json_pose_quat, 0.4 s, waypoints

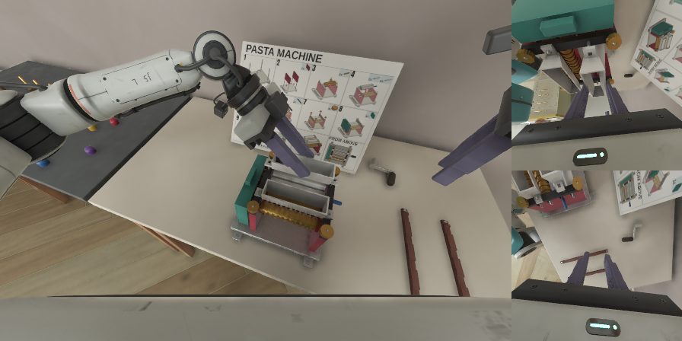R 350 -359 218, 0 0 -100, 73 -69 0, 37. L 396 -107 184, -24 -66 -71, 94 -34 0, 41. Base. Head 0 53. Camera 144 0 491, 60 0 -80, 0 -100 0
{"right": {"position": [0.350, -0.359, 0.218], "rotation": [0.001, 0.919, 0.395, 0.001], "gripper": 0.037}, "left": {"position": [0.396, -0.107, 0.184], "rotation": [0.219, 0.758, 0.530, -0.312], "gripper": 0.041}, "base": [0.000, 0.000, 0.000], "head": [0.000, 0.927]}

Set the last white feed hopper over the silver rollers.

{"right": {"rotation": [0.002, 0.918, 0.396, 0.001]}, "left": {"position": [0.396, -0.107, 0.170], "gripper": 0.031}, "head": [-0.002, 0.926]}
